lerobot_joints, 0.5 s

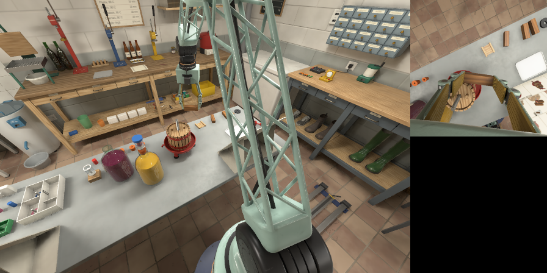R joints 12 37 95 -1 47 21, 823 -177 1054, 2 -1 -100, -54 -84 0, 87. Torso joints 155. Camera 51 169 1588, 62 -36 -70, -50 -86 0
{"j1.pos": 12.3, "j2.pos": 37.0, "j3.pos": 95.1, "j4.pos": -0.8, "j5.pos": 46.8, "j6.pos": 21.1, "grip.pos": 49, "t1.pos": 155.0}

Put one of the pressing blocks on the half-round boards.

{"j1.pos": 5.3, "j2.pos": 32.7, "j3.pos": 100.4, "j4.pos": -0.1, "j5.pos": 46.7, "j6.pos": 12.0, "grip.pos": 41, "t1.pos": 155.0}
